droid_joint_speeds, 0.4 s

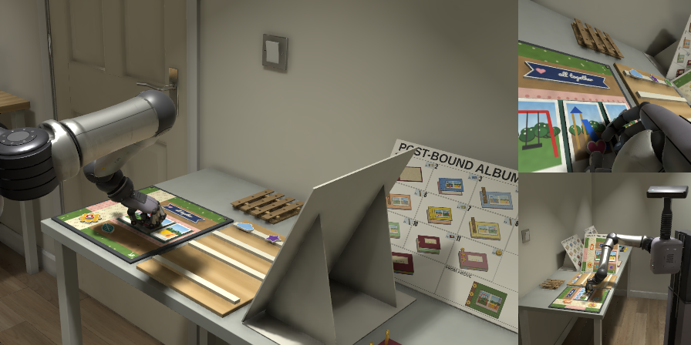R joints 101 21 48 98 62 76 -20, 530 -101 813, 24 9 -97, 37 -93 0, 8, tips 15 25 91, 15 53 91, 5 37 56, -8 35 50. Torso joints 760. Base. Camera -722 -888 1509, 87 35 -35, 38 -92 3

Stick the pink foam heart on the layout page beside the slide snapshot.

[0.00, 0.00, 0.00, 0.00, 0.00, 0.00, 0.00, 0.83, -0.003, -0.020, 0.005, -0.003, 0.019, 0.004, 0.000, 0.000, 0.004, 0.000, 0.000, 0.000, 0.000, 0.000, 0.000, 0.000]
